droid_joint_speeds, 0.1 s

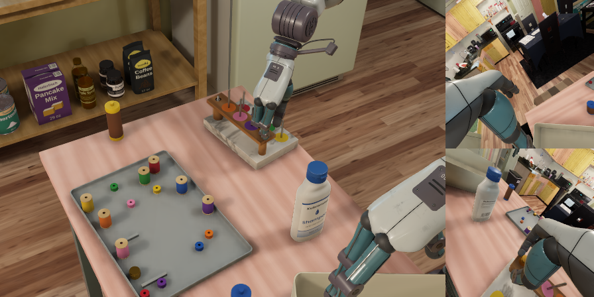R joints 72 102 -82 128 83 -29 -2, 449 -447 991, 1 3 -100, 88 48 2, 19, tips 22 30 153, 23 85 155, 9 54 93. L joints 105 46 -63 111 66 -97 58, 688 158 1329, 0 0 -100, -100 0 0, 119, tips 22 14 152, 30 -130 154, 6 -130 154. Torso joints 534. Base. Camera 1052 411 1886, -35 -64 -68, -88 47 2

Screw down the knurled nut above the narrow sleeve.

[0.00, -0.06, 0.03, -0.07, 0.05, -0.03, -0.04, 0.84, 0.000, 0.000, 0.000, 0.000, 0.000, 0.000, 0.000, 0.000, 0.000, -0.01, -0.01, -0.01, -0.03, -0.01, 0.01, -0.02, 0.00, 0.000, 0.000, 0.000, 0.000, 0.000, 0.000, 0.000, 0.000, 0.000, 0.000, 0.000, 0.000, 0.00]
